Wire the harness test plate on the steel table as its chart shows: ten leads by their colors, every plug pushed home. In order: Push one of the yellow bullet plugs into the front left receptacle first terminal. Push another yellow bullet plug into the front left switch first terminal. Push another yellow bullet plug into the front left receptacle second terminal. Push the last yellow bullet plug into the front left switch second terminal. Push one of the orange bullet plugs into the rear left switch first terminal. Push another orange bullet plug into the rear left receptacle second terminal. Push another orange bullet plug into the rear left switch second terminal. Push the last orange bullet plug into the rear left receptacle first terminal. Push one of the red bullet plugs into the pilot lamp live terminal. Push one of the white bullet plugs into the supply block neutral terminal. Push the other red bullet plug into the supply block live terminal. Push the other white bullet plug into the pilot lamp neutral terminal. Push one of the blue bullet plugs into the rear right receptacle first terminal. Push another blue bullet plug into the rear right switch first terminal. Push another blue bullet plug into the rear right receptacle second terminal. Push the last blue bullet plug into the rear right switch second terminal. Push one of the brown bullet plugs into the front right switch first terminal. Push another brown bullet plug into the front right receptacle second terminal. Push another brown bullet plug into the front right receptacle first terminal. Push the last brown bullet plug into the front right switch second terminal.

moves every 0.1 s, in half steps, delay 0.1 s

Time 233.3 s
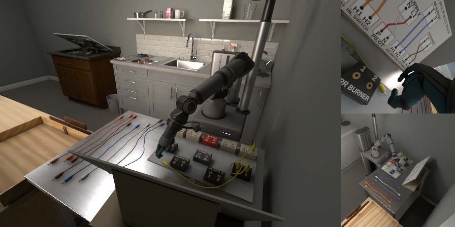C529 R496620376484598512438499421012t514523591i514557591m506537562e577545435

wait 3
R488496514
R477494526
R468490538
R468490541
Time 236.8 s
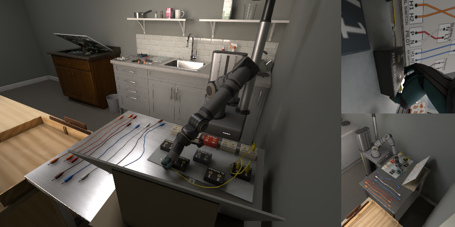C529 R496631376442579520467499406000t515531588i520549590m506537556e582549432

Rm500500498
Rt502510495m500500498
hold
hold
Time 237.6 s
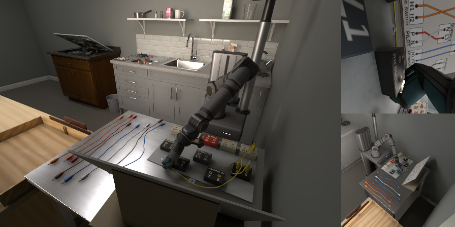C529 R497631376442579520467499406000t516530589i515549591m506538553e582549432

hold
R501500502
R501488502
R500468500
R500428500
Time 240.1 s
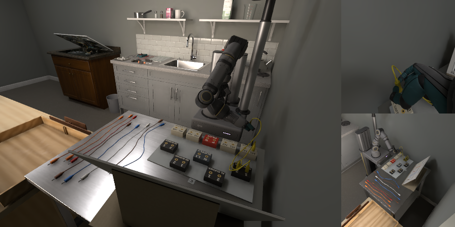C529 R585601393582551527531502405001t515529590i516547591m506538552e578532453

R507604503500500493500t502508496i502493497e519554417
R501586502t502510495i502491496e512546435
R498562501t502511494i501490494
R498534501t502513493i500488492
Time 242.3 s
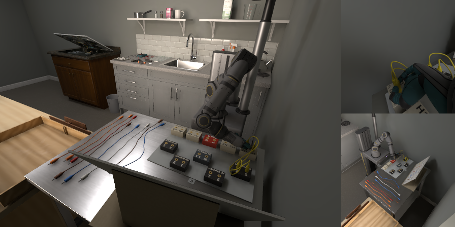C529 R586619392582551527531501405002t516528590i515548591m506538552e581542439

Rt500510495i502491495
R498502501t500511494i502489494
Rt500512494i502488493
Rt500513493i501487492
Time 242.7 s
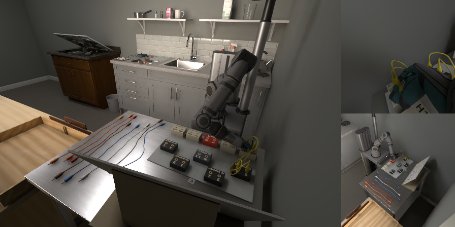C529 R586619393582551527531501405000t516529589i518547591m506538552e581542439

Rt501514493i501486492
hold
hold
hold
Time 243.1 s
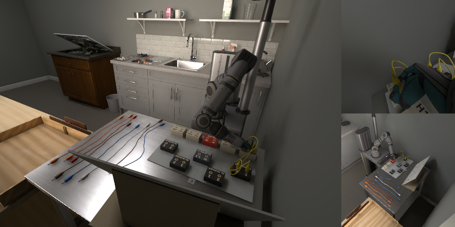C529 R586619393582551527531501405000t516530589i516547591m506538552e581542439

R498504501
hold
hold
hold
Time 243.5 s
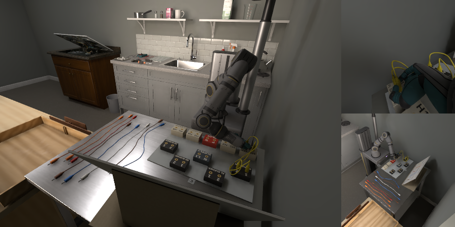C529 R586619393582551527531500405000t516530589i516547591m506538552e581542439

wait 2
R497498500
R497494500
R497488500
R498486501
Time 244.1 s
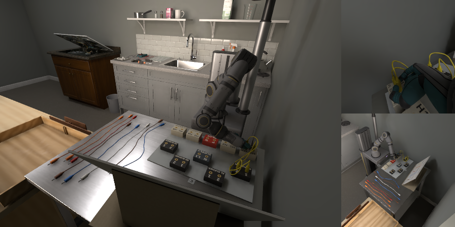C529 R586618392582551527531501405000t515530589i516547591m506538552e581542439

R498488501t500510496i502490494
Rt500506498i501494497
Ri501493497
Rt501507497i501493496
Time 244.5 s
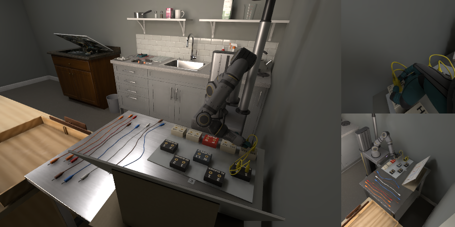C529 R586617393582551527531501405001t515529590i515547592m506538552e580541440

hold
hold
hold
hold
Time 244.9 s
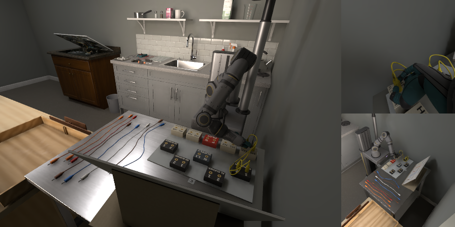C529 R586617393582551527531501405001t515529590i516547592m506538552e580541440

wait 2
R497500500497500510500
R496500498496500518500
R494502499493500525500
R494504499492498523500
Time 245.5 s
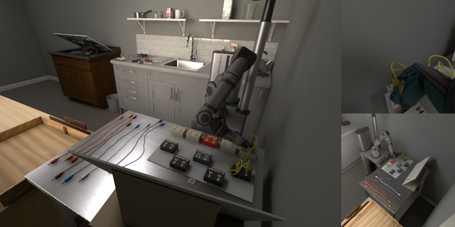C529 R585618392577559525530501405001t515529590i516547592m506538552e581539442

R496508501494500516500
R497510500
R498510501
R498508501
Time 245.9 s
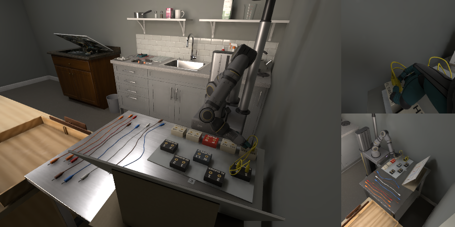C529 R585619392574563524530501405001t515529590i516547592m506538552e582538444

R498506501
Rt501509496i501491495
Rt501510495i501490494
Rt501512494i502489493
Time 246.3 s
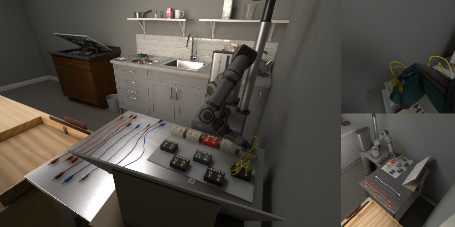C529 R585620392574563524530501405000t515530590i518547591m506538552e582538444

Rt501513494i501487493
Rt501514493i501486492
Rt501515493i503486492
hold
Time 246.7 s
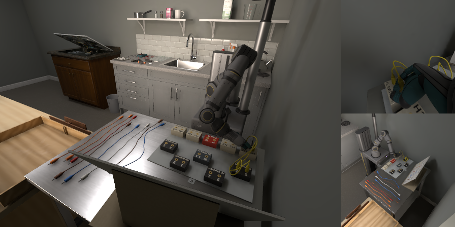C529 R585620392574563524530501405000t515533589i517542589m506538552e582538444

Rt501509496i501493496
Rt501504498i501496498
Rt500505498
R497502500
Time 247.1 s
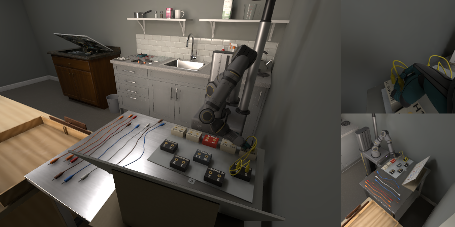C529 R585620392574563524530501405000t515534589i517542590m506538552e582538444

hold
Rt500506497i500495497
Rt501507496i500493496m500500501
Rt501505498i500495498
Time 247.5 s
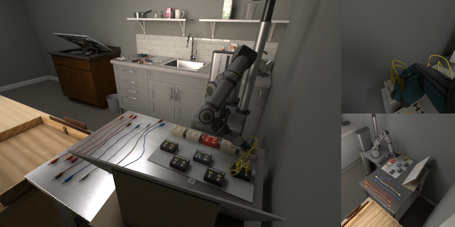C529 R585620392574563524530501405000t515534589i517542590m506538552e582539443

hold
Rt501506497
Ri501494497
hold
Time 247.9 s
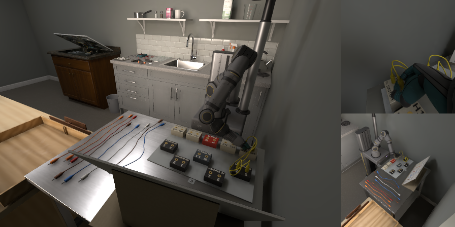C529 R585620392574563524530501405000t515534590i517542591m506538553e582539443

hold
R500500500t501509495i500492495
R500502500t502512493i501490493e506506495
Rt502514491i501488491
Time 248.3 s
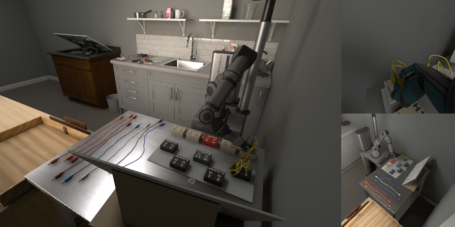C529 R585620392574563524531501405000t514534590i517541591m506538553e582539443

Rt502512493i501490493
Rt502509495i502493495m500500499
hold
R494488499
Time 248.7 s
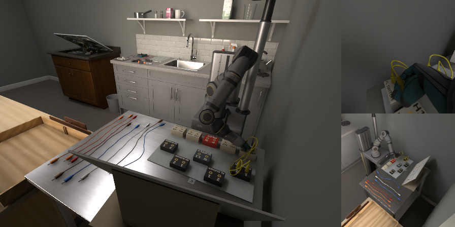C529 R585621392574563524530501405000t514534590i516541591m506538552e583539443

R489470498i502492495
R479434495m500500501
R471398491
R471372491t502510495e474454573
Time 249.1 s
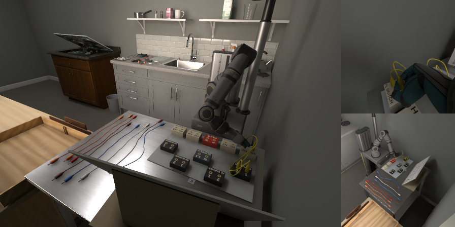C529 R582610391574563524530501405000t514534590i516541591m506538552e581536447

R475362493t502512493i502490493e471454583
R479382495500500503500t503513492i503489492
R476412495499502506500t503515490i503487490
R460448492499504516500t503517489i503485488
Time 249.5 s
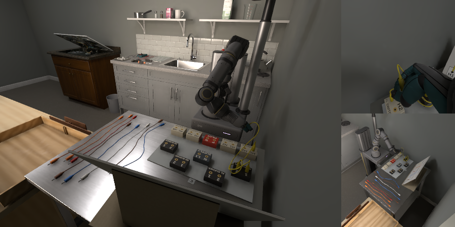C529 R579593390573564524530501405000t514534590i516541591m506538553e576529460

R438472486497506527500t504519488i504484487
R408486478494510543500t503516489i503486488
R377492470493514559500t503513493i503489492m500500499e504504492
R351494464491518573500t502509495i502491494e513508481
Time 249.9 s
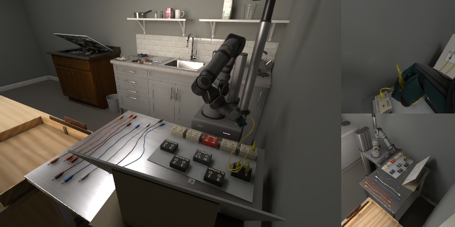C529 R563590387556581518523505403000t514535590i516542591m506538552e575528461

R333494460490520581500t502511494
R324496457489522587500t503513492i503489492
R318496456490522589500t503514491i503487491m500500501
R320498455490522589500t503516489i503486489e521528443
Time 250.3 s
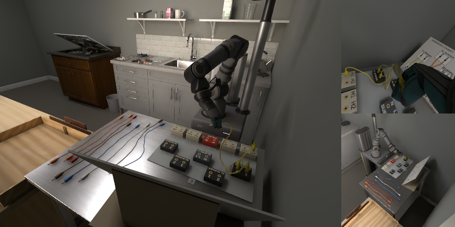C529 R538590380521597509511507401000t514535591i516542591m506538552e577531456

R322498455490522589500t504517488i504485488e518534440
R340502460491518580500t504518487i504485487e515534442
R359508466491516570500e507532448
R391524472493512555500
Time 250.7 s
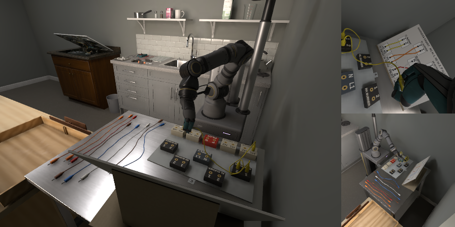C529 R511590373478597504498504400000t514535590i516542591m506538553e579536447

R419546480495510541500i504484487
R449570487497508527500
R472586495499504516500
R489582498i504485487
